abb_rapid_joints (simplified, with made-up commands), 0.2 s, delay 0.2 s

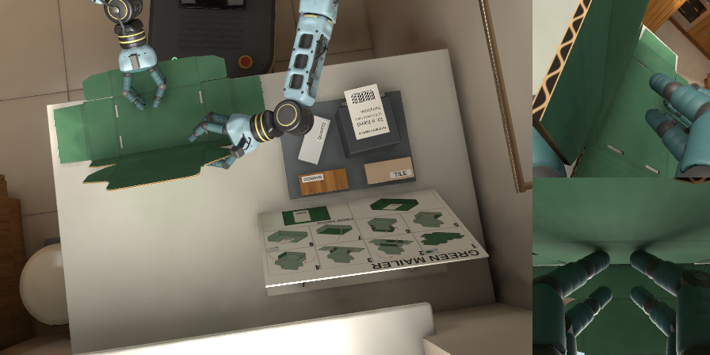R joints -2 29 -55 102 -40 -44 -16, 430 -75 830, 82 18 -55, -21 98 0, 16, tips 18 -17 131, 19 15 131, -19 16 131, -19 -16 131. L joints 24 17 -22 64 87 -65 41, 542 67 904, 20 -87 -45, -72 -44 53, 46, tips 19 31 131, 19 -31 131, -19 -32 131, -19 31 131. Torso joints 811. Base. Camera 752 208 2134, -12 0 -99, -3 100 0
T_ROB_R: MoveAbsJ [-1.6,29.1,-55.2,101.6,-40.1,-43.8,-16.4], v10, fine, tool0;
T_ROB_R: g_MoveTo 16.0;
T_ROB_R: Set_thumb [18.2,-17.0,131.1];
T_ROB_R: Set_index [18.6,15.2,130.8];
T_ROB_R: Set_middle [-18.6,16.4,131.3];
T_ROB_R: Set_ring [-18.6,-16.4,131.3];
T_ROB_L: MoveAbsJ [24.5,16.9,-22.2,64.0,87.4,-65.0,41.2], v10, fine, tool0;
T_ROB_L: g_MoveTo 46.1;
T_ROB_L: Set_thumb [18.6,31.2,131.1];
T_ROB_L: Set_index [18.6,-31.2,131.2];
T_ROB_L: Set_middle [-18.6,-31.6,131.3];
T_ROB_L: Set_ring [-18.6,31.2,131.2];
Set_torso [810.9];
Set_base [0.0,0.0,0.0];

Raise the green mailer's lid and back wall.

T_ROB_R: MoveAbsJ [-1.4,28.7,-55.3,100.2,-40.1,-43.5,-16.1], v30, fine, tool0;
T_ROB_R: g_MoveTo 22.3;
T_ROB_R: Set_thumb [20.2,-16.1,131.2];
T_ROB_R: Set_index [18.6,21.9,132.8];
T_ROB_R: Set_middle [-18.6,16.7,131.3];
T_ROB_R: Set_ring [-18.6,-16.7,131.4];
T_ROB_L: MoveAbsJ [17.3,20.0,-22.2,73.1,90.6,-63.6,22.8], v200, fine, tool0;
T_ROB_L: g_MoveTo 46.0;
T_ROB_L: Set_thumb [18.6,31.2,130.5];
T_ROB_L: Set_index [18.6,-31.1,130.7];
T_ROB_L: Set_middle [-18.6,-24.6,130.3];
T_ROB_L: Set_ring [-18.6,31.0,130.7];
Set_torso [809.9];
Set_base [-0.1,0.0,0.0];
